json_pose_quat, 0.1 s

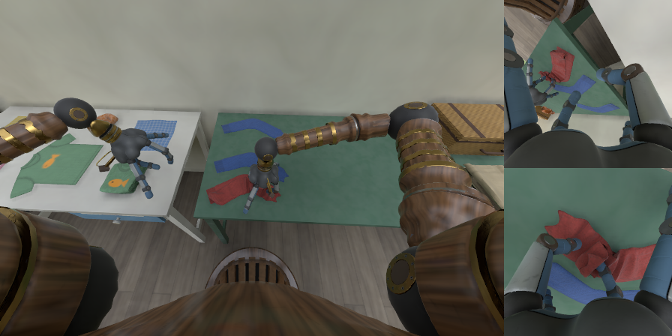R 477 -48 822, -1 -1 -100, 54 84 -1, 39, tips 0 -30 179, 146 0 157, 0 28 179, -146 0 157. L 497 367 989, 4 -43 -90, -8 90 -43, 51, tips 0 35 179, 146 0 157, 0 -35 179, -146 0 158. Base. Head 0 56. Camera 106 2 1546, 56 0 -83, 1 -100 0
{"right": {"position": [0.477, -0.048, 0.822], "rotation": [0.003, -0.280, -0.960, 0.006], "gripper": 0.039, "thumb": [0.000, -0.030, 0.179], "index": [0.146, 0.000, 0.157], "middle": [0.000, 0.028, 0.179], "ring": [-0.146, 0.000, 0.157]}, "left": {"position": [0.497, 0.367, 0.989], "rotation": [0.010, -0.044, 0.974, -0.222], "gripper": 0.051, "thumb": [0.000, 0.035, 0.179], "index": [0.146, 0.000, 0.157], "middle": [0.000, -0.035, 0.179], "ring": [-0.146, 0.000, 0.158]}, "base": [0.000, 0.000, 0.000], "head": [0.005, 0.979]}

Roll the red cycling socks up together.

{"right": {"position": [0.476, -0.050, 0.820], "rotation": [-0.004, -0.279, -0.960, -0.015], "gripper": 0.040, "middle": [0.000, 0.031, 0.179]}, "left": {"thumb": [0.000, 0.036, 0.179], "index": [0.146, 0.000, 0.158], "middle": [0.000, -0.035, 0.178]}}
